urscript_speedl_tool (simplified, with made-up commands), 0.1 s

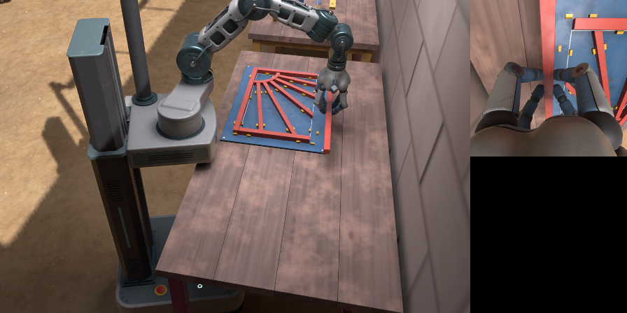R 324 890 1264, 0 100 0, -56 0 83, 26, tips 0 -23 154, 22 0 155, 0 22 155, -22 0 155. Base. Camera 980, 0 66 75, 100 0 0

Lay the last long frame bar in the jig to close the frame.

speedl(in_tool([-0.109, 0.208, 0.031, 0.00, 0.00, 0.00]), a=5)
rq_move(238)
set_thumb([0.000, 0.000, 0.000])
set_index([0.000, 0.000, 0.000])
set_middle([0.000, 0.000, 0.000])
set_ring([0.000, 0.000, 0.000])
set_base([0.000, 0.000, 0.00])
